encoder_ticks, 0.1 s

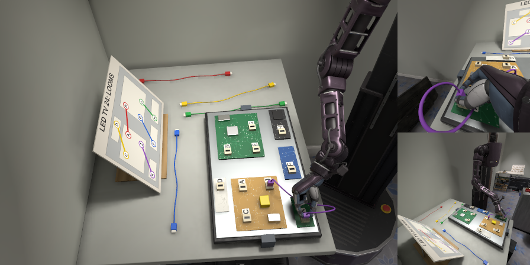R joints 6 13 -33 72 -46 -36 140, 504 -107 89, 60 44 -67, 57 -82 -3, 6, tips 13 26 104, 13 51 105, 6 38 52, -9 36 47, -18 35 43. Torso joints 925. Base. Camera 1019 -71 1040, -50 -38 -78, -55 83 -6
2112,2191,1668,2867,1528,1635,3646,6,13,26,104,13,51,105,6,38,52,-9,36,47,-18,35,43,925,0,0,2048

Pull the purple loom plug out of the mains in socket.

2131,2192,1650,2878,1617,1565,3545,0,15,43,99,16,34,98,6,37,53,-9,36,47,-18,35,43,925,0,0,2048
